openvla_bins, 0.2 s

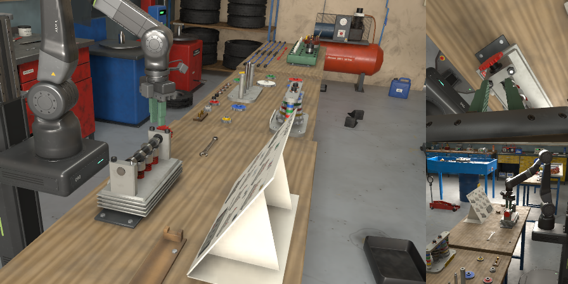R -162 -65 1143, -5 92 40, 70 32 -64, 26. Base. Camera 1400, 5 -92 -40

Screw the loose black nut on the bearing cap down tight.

139 130 125 130 105 117 59 128 128 128
